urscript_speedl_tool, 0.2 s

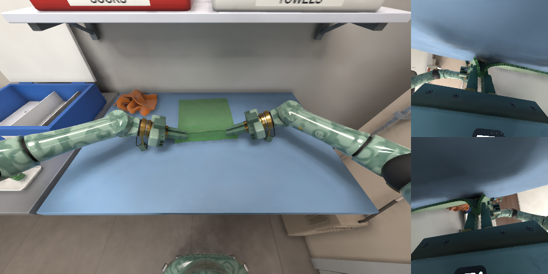R 93 398 361, -91 42 0, 0 0 -100, 8. L -84 398 344, 90 42 15, -16 -1 99, 8. Base. Head 0 50. Camera 1227, 0 77 64, 100 0 0

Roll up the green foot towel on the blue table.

speedl(in_tool([-0.136, 0.032, -0.060, 0.28, -0.26, 0.04]), a=5) # right
rq_move(243) # right
speedl(in_tool([-0.135, -0.024, -0.074, -0.19, -0.23, 0.00]), a=5) # left
rq_move(242) # left
set_base([0.000, 0.000, 0.00])
set_head([0.00, 0.00])
